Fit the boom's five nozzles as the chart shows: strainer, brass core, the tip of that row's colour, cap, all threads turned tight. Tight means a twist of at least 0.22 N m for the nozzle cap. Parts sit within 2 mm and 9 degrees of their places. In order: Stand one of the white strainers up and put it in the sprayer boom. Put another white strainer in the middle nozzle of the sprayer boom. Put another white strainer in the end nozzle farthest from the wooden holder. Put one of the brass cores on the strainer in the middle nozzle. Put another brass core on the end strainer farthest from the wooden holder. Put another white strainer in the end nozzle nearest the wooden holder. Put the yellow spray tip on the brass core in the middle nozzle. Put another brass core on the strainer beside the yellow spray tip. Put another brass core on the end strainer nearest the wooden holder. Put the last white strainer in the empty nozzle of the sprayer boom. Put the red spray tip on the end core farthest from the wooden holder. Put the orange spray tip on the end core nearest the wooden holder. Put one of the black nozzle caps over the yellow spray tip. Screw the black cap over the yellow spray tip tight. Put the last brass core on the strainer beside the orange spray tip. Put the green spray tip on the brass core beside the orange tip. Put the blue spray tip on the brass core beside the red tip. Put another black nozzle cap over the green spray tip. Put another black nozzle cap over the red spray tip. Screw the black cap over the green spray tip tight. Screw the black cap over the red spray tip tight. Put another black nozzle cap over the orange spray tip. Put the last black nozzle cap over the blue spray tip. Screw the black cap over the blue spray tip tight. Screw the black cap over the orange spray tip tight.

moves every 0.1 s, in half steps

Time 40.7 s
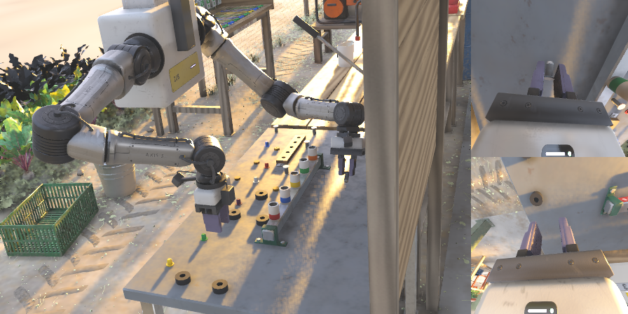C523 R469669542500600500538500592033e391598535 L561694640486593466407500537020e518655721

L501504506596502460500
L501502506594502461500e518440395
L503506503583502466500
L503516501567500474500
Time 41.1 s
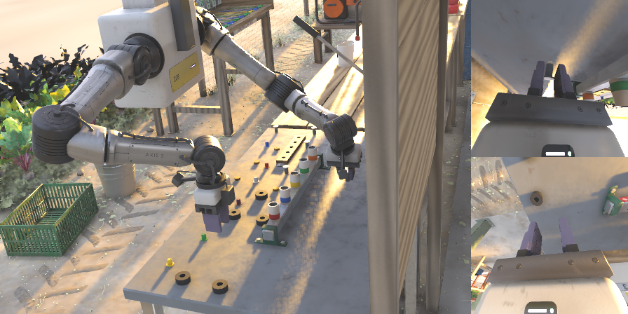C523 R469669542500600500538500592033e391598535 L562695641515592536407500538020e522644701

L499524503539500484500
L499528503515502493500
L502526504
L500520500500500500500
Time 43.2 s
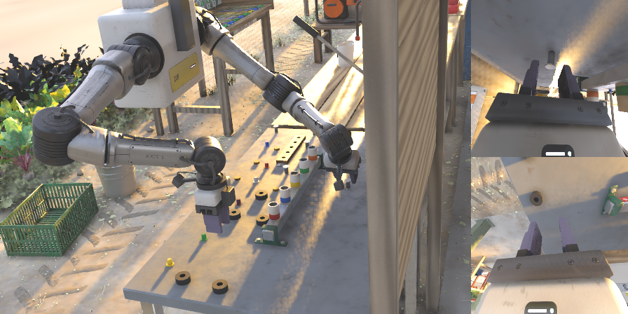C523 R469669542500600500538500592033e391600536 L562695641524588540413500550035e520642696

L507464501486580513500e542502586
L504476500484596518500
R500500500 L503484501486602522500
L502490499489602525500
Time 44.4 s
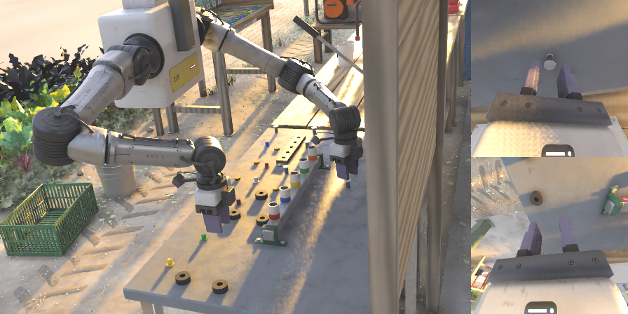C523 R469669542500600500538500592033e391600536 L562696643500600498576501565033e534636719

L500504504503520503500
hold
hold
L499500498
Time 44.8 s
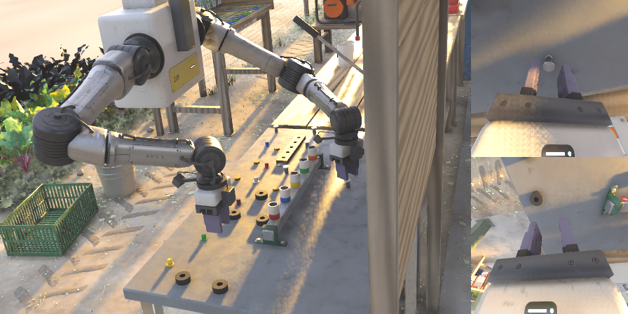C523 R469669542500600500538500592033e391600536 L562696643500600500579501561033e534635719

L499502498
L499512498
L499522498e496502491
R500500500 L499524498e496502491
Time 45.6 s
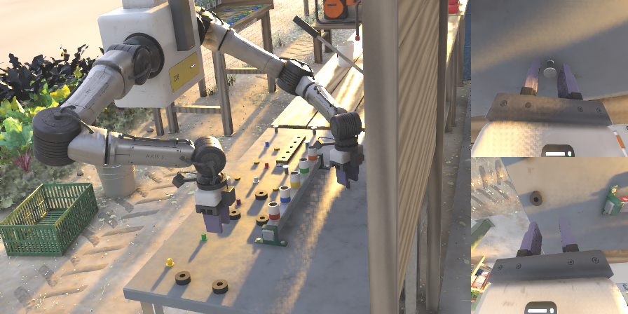C523 R469669542500600500538500592033e391600536 L562700643500600500579501561033e533636717

hold
L500500500
hold
hold
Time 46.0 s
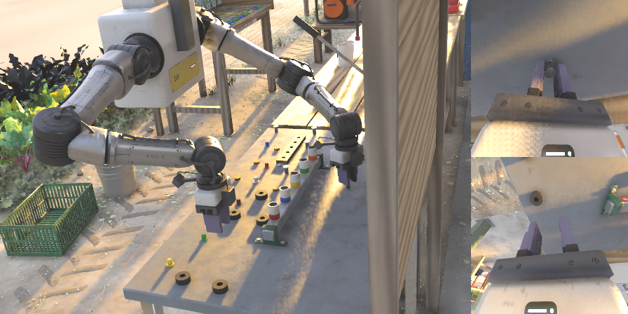C523 R469669542500600500538500592033e391600536 L562701643500600500579501561020e533636717

hold
L500498500
L500484500500500500496
L497468499500498500500
L488450492500496500500
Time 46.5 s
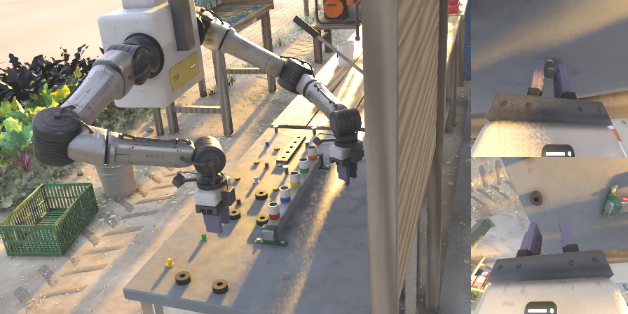C523 R469669542500600500538500592033e391600536 L561696642500600500579500562020e534635718

L471442480500492500500
L445444461500484500500
L423454447500476500500
L411462440500474500500
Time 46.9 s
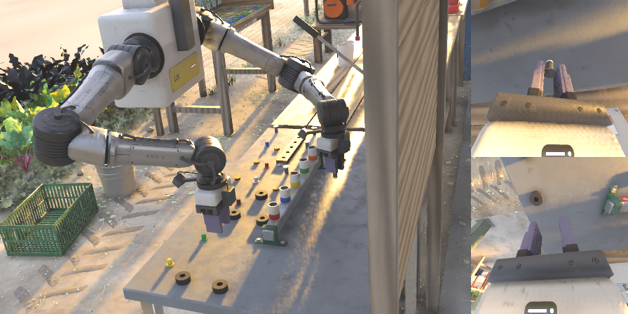C523 R469669542500600500538500592033e391600536 L552686636500600499572500570020e534634716

L412462442502474499500e485502454
L412462442501474502500e483500448
L412462442501472502500e479500446
L412464442500472500500
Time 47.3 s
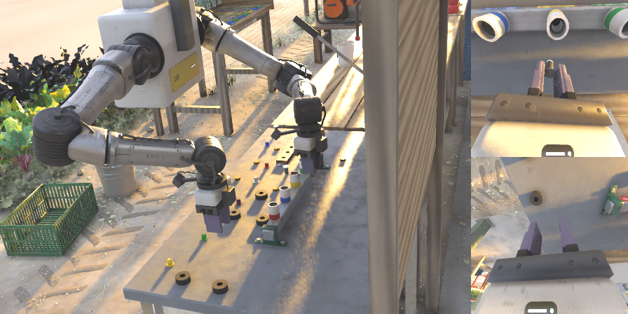C523 R469669542500600500538500592033e391600536 L531677622500600500555500584020e530634705

L414466442500474500500
L421476448500476500500
L433490456500480500500
L450498468500486500500
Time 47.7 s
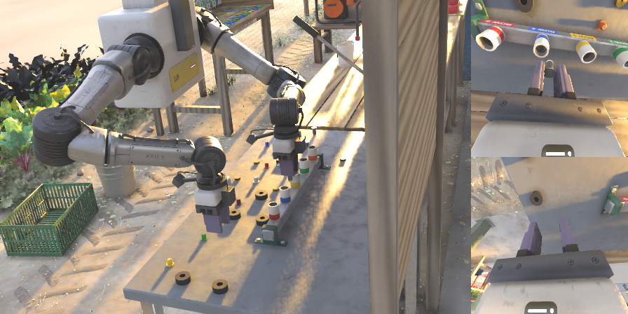C523 R469669542500600500538500592033e391600536 L516673612500600500541500591020e524635694

L468500477500490500500
L484500490
hold
hold
hold
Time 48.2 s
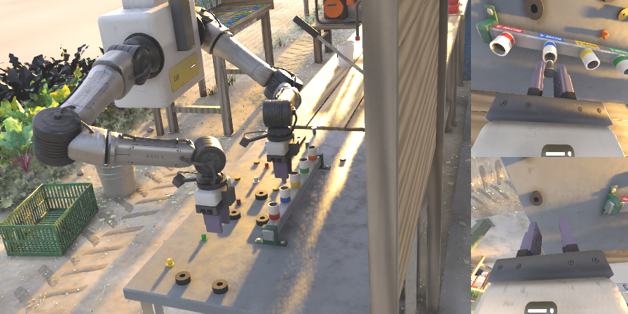C523 R469669542500600500538500592033e391600536 L512673610500600500538500593020e521636691

L500510500
L498520501
L496528502
L498532501
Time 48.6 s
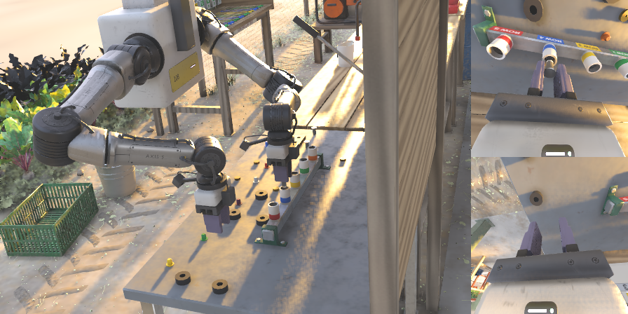C523 R469669542500600500538500592033e391600536 L512677610500600500538500592020e520638691

L500530500
L500526500
L500518500
R502500504 L500514500500500500510
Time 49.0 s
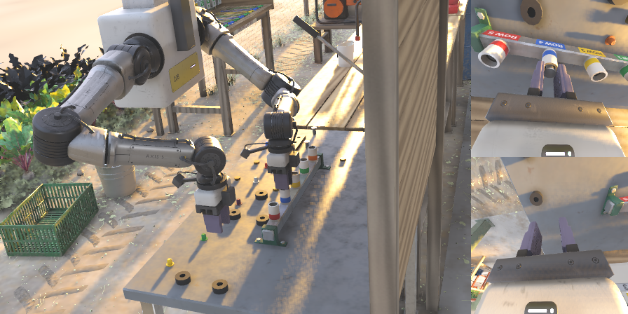C523 R469669542500600500538500592033e391600536 L512682610500600500538500592020e519640691

R507504516 L502506499500500500509
R514508535
R522512563
R529516582
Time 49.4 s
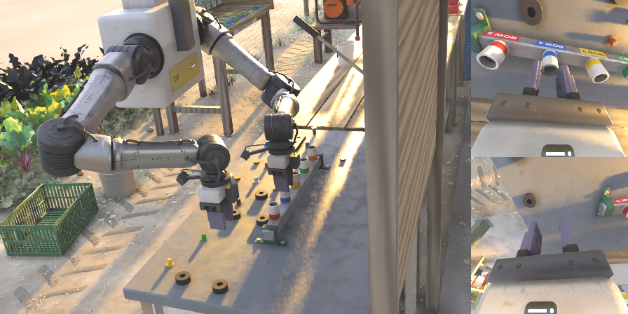C523 R471670547500600500538500592033e392609537 L512683610500600500538500592029e519640691

R533520597
R537522604 L502498504
R539520610 L502490514
R539520610 L508482532500500500504
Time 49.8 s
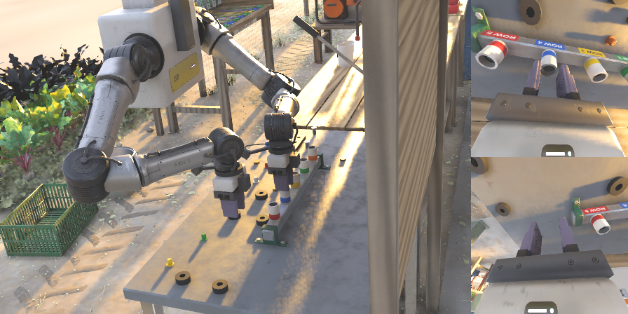C523 R479675570500600500538500592033e402630543 L512682611500600500538500592029e519640692

R541522609 L516484559e530504557
R538522608 L520492581e536508578
R539522610e574566547 L524500601e536512598
R539522610e584540534 L526502609
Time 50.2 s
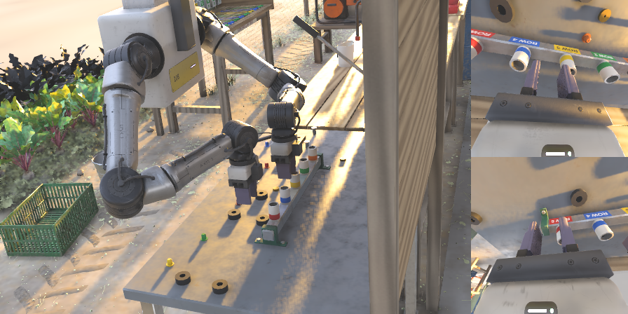C523 R486679589500600500538500592033e417647553 L515680623500600500538500592033e526642707

R538520608e589528532 L527500613
R538520608e591524535 L527500613
R538522608e592520542 L527502613
R538522608e589522550 L528502615
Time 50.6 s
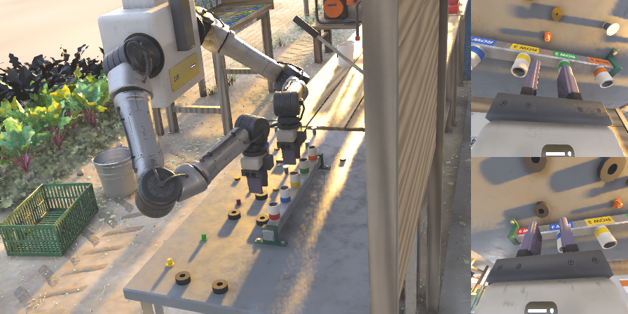C523 R495684615500600500538500592033e436652561 L522680650500600500538500592033e531643731

R538520608e588518557 L527500613
R538520608e586516562 L527500613
R538520608e577520572 L527504613
R538522608 L527512613
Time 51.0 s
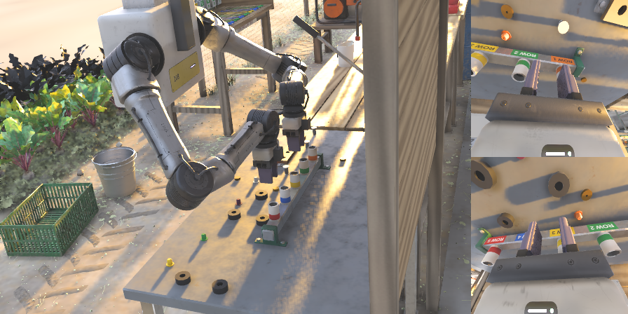C523 R503688637500600500538500592033e453656574 L528680673500600500538500592033e531639755

R537520609 L527522611
R537520609 L526530609
R538520608 L527536607
R539520605 L525536607
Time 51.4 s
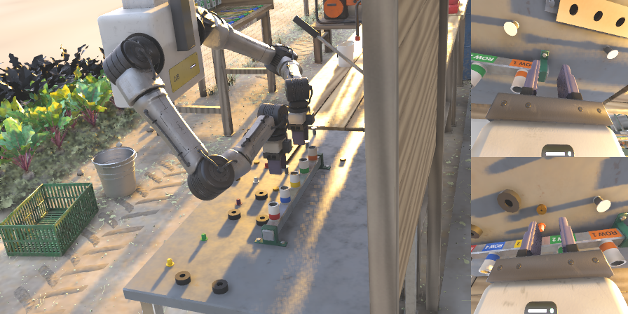C523 R511693660500600500538500592033e465661594 L533686696500600500538500592033e525635777

R533518595 L525536607
R527516578e533496568 L526534605
R519512555 L523532593
R514508535 L520528577
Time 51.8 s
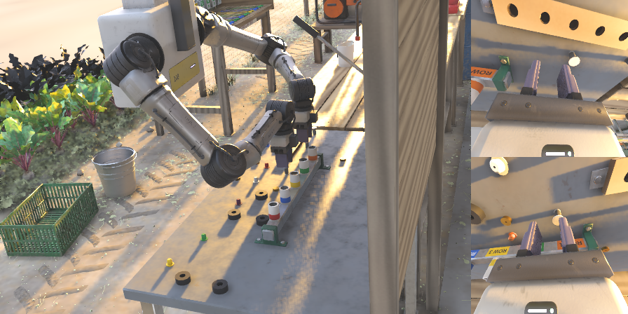C523 R517696677500600500538500592033e472661609 L538693718500600500538500592033e517628794

R507504516 L514520555
L509514538
L506506517
L502502504
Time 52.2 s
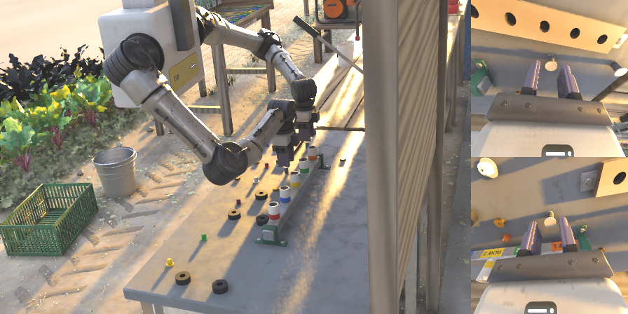C523 R518696679500600500538500592033e473660611 L540696726500600500538500592033e513625799

hold
L500500500
R498502501 L500502500
R497512503 L499512503
R498522505 L498522505
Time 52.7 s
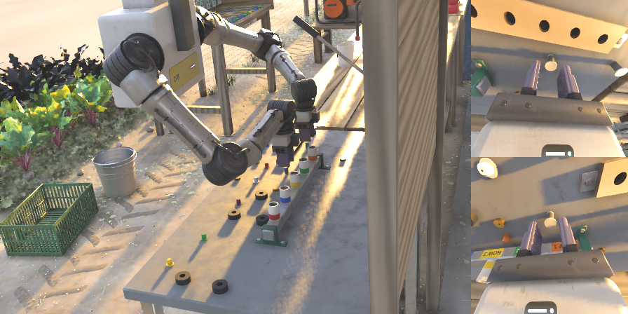C523 R518697679500600500538500592033e472661611 L541697726500600500538500592033e513625799

R498522505 L498522505
R499516503 L499516503
hold
hold
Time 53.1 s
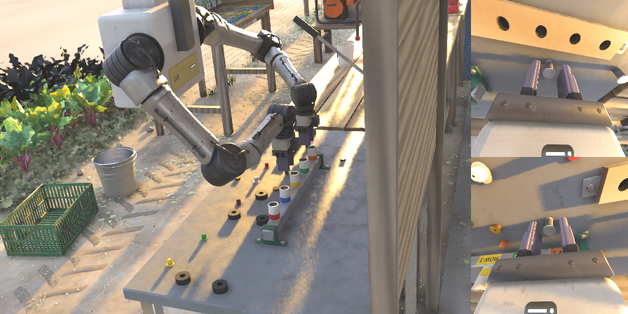C523 R517701679500600500538500592033e472661612 L540701727500600500538500592033e513626799

hold
R500500500499500498484 L500500500500500500484
hold
R500500500500500500500
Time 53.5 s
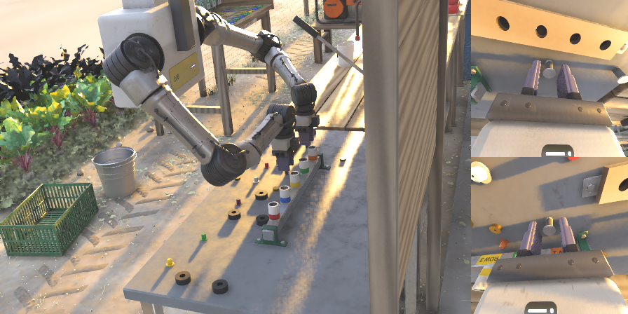C523 R517701679501600500538500592033e472661612 L540701727500600500538500592027e513626799

hold
hold
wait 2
L500500500500500500496
R500492500500500500496 L500490500
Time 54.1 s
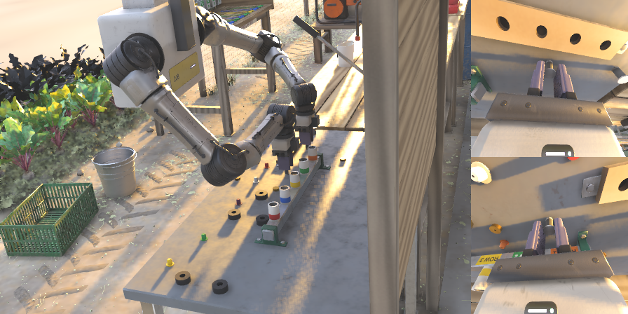C523 R517701680500600500538500592020e472661612 L540701727500600500538500592020e513626799

R500478500 L500476500e505484506
R498460490 L499458489e512480501
R496446473 L496446473
R493446446e503486448 L489444443
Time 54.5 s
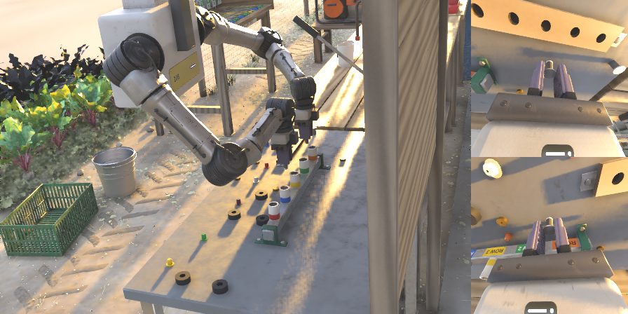C523 R517693677500600500538500593020e472660610 L540693725500600500538500592020e515623799

R489458419e507470413 L483452415
R485468399e507452387 L478460395
R484470393e492454387 L479462391
R482470394e484454393 L479462393
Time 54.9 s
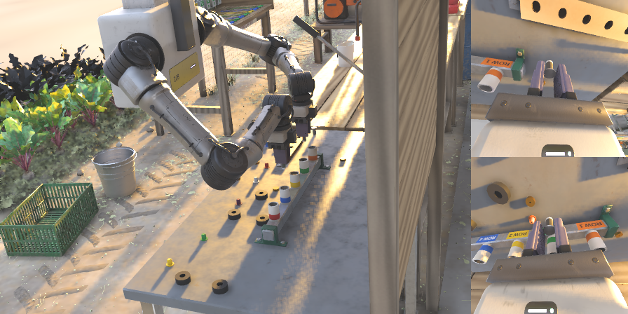C523 R514685659501600500538500593020e473653589 L536684705500600500538500592020e523629786

R482470398e477450396 L478462395
R484470397e468452402 L479464393
R483470396 L479464391
R483470396 L477472392
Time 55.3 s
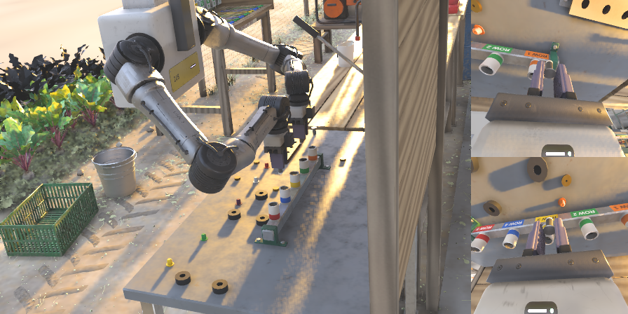C523 R511679637500600500538500593020e466643569 L532676683500600500538500592020e531635765

R483470396 L477484392
R485476395 L478494389
R482484394 L479498387
R482492394 L477500387
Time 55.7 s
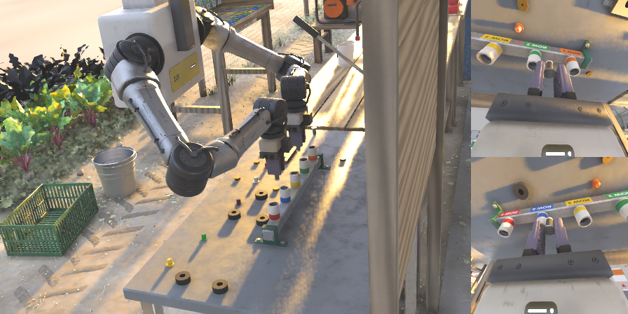C523 R507674615500600500538500592020e453636554 L527674660500600500538500592020e533639741

R482498394 L477500387e498502389
R483502400 L479500397e493496398
R486500412 L483500409e489496413
R489500433 L485500430e486496432
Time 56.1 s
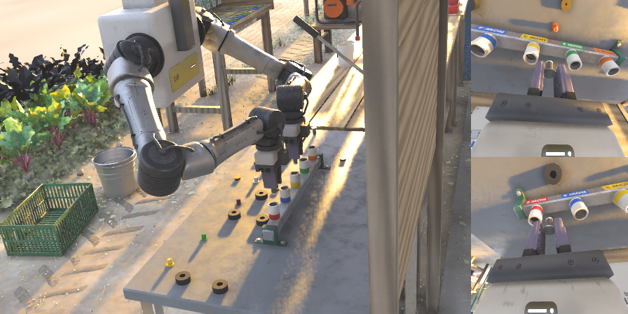C523 R504674597500600500538500592020e440628544 L523674641500600501538500592020e532639719

R493502455 L491500451e492496453
R497502475 L496500473
R499502489
hold
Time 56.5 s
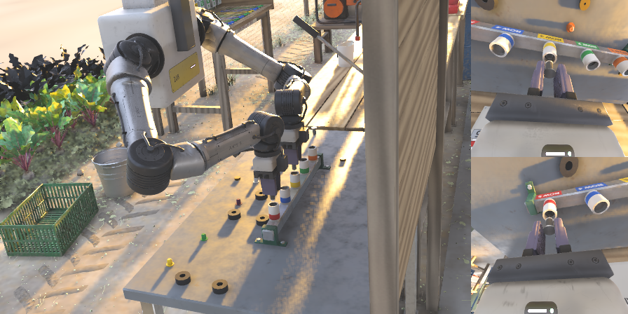C523 R503674588500600500538500592020e435626542 L521674632500600500538500592020e531638712

hold
L500500500
R499504503 L500504500
R499512503 L498514501
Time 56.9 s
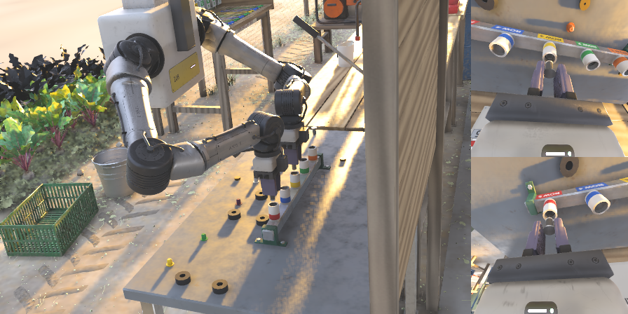C523 R503674588500600500538500592020e435626542 L521674632500600500538500592020e531638712

R499522503 L498524501
R501530502 L498530501
R501532502 L500530500
R500528500 L500528500
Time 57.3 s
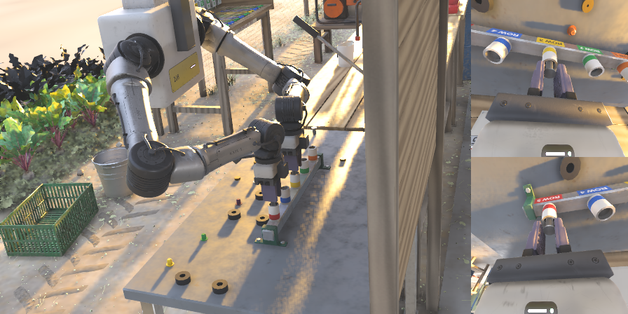C523 R503679588500600500538500592020e435628543 L521679632500600500538500592020e529640713

R500522500 L501522502
R500514500 L500514500
R500508500500500500510 L500508500500498500510
R500504500500500500509 L500504500500500500509
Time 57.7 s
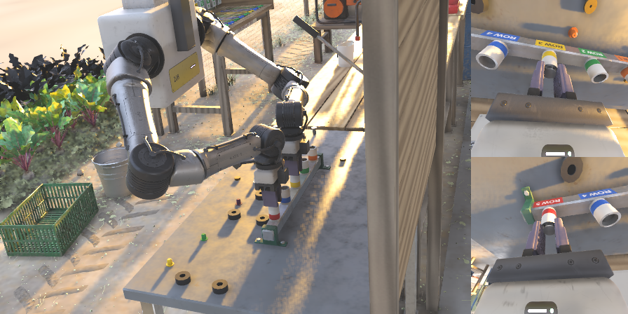C523 R503683589500600500538500593020e435629543 L521683632500600500538500593020e528642713

hold
R500500500 L500500500
hold
hold
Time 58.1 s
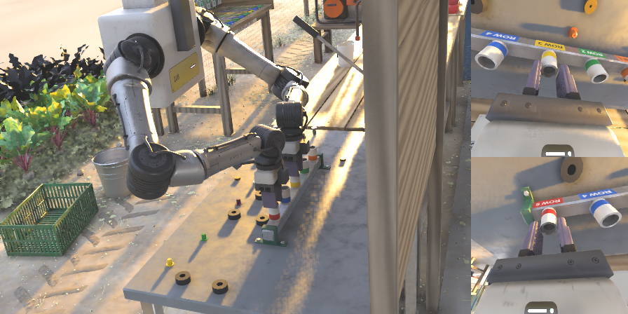C523 R503683589500600500538500593029e435629544 L521683632500600500538500592029e528642713

R498494505500500500504 L499494507
R494484520 L498484519
R488482545e515500504 L498482543500498500504
R482490570 L496488568
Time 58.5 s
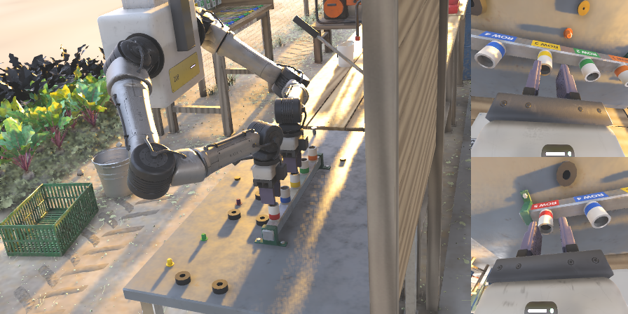C523 R501681593500600500538500592033e436629544 L521681636500600500538500593029e529642717

R475502590 L493498591500500500500
R469514605 L492502603
R467518610 L490508608
R469522611 L492514607e498498606
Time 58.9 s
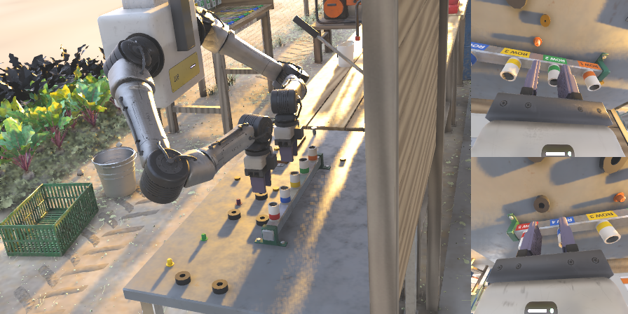C523 R495683613500600500538500593033e442638551 L519681656500600500538500593033e530643737

R469522611 L492520607
R467522610 L492522607
R467522610 L492522607
R469524609 L491522605
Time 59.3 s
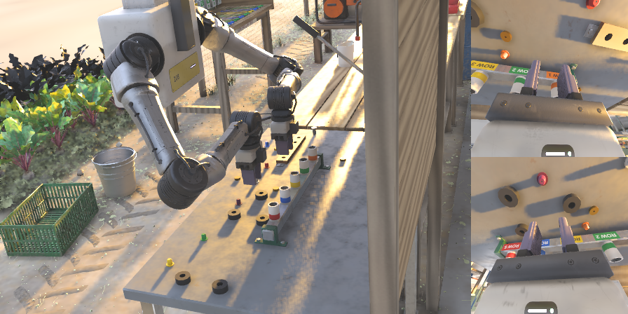C523 R489687636500600500538500593033e450650564 L518685678500600500538500593033e527642759

R470522608e533552582 L491522605
R469522609e530548585 L492522607
R469522609e525546592 L492522607
R467524610e517544595 L492522607
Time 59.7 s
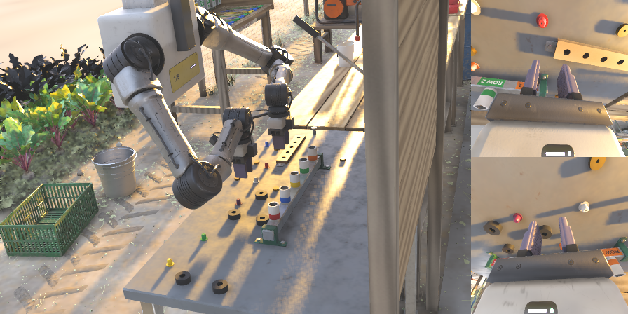C523 R483691655500600500538500592033e456660582 L516689697500600500538500593033e520637782

R470520602e513536591 L491524605
R475518589e510528579 L491524605
R481514568 L492520598
R487510548 L493516587
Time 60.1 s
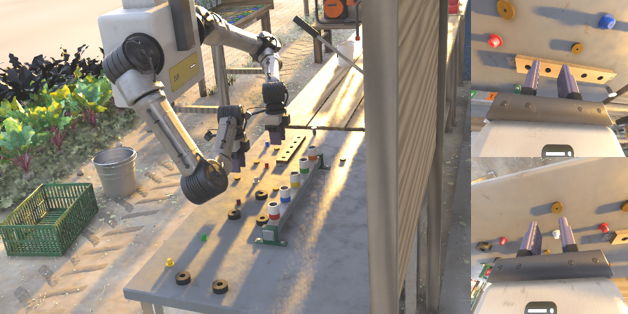C523 R477696677500600500538500593033e458667599 L514694722500600500538500593033e511626801

R492506526 L495514566
R497502508 L498510545
R500500500 L498506525
hold
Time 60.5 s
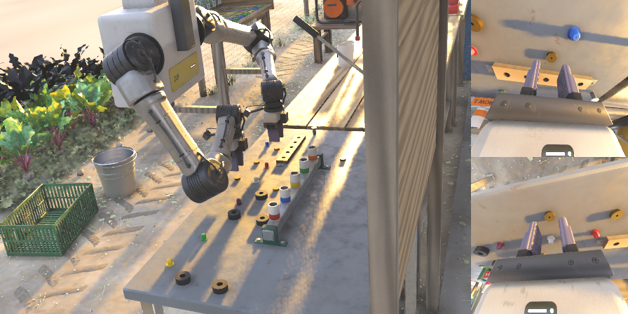C523 R476697680500600500538500593033e458668603 L513696733500600500538500593033e505619808

hold
hold
R502516499 L499516503
R502530499 L497532503
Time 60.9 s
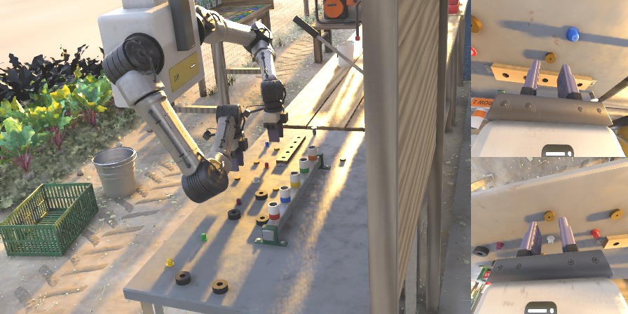C523 R476697681500600500538500593033e458668602 L513697733500600500538500593033e505620808

R499540498 L497540503
R499538498 L498538501
R499532498 L500530500
R500520500 L500520500
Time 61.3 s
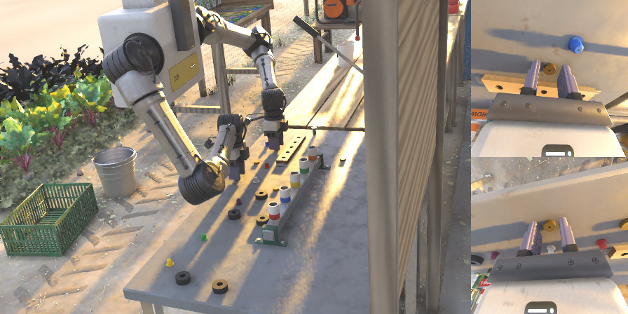C523 R476704680500600500538500593033e455669602 L513704733500600500538500593033e505623807

L500510500
R501502502
L502500499
R500500500500500500484 L502500499500500500484
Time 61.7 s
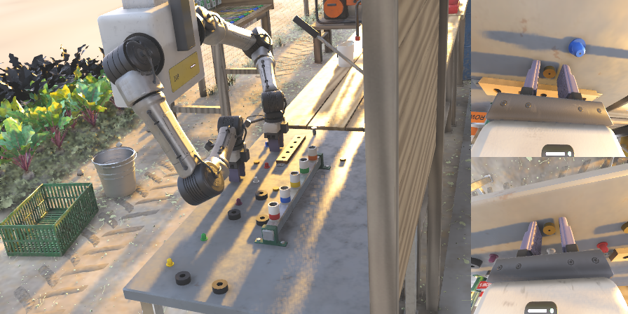C523 R476706680500600500538500593033e455669602 L513706733500600500538500593033e505624806

hold
hold
hold
hold
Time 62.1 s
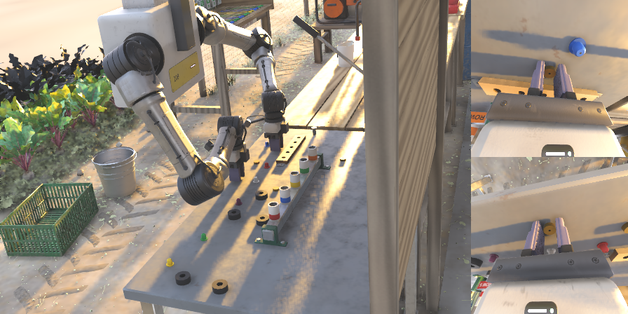C523 R476706680500600500538500593020e455669602 L513706733500600500538500593020e505624806

hold
R500498500 L500496500500500500496
R500484500 L500482500
R501468497500500500496 L500468496
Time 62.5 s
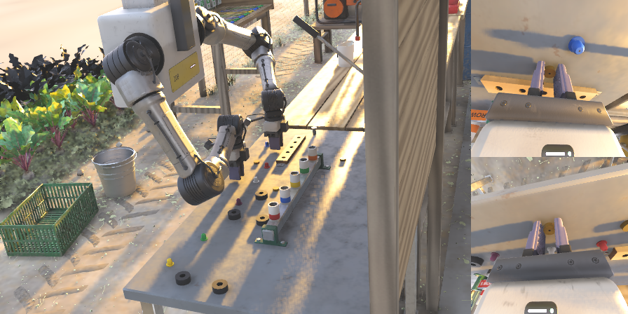C523 R476704680500600500538500593020e455669602 L513704733500600500538500593019e505623807

R507454481e517488484 L502454479e515488495
R512448459 L503448454
R522456428 L509454419
R527468404 L509468395
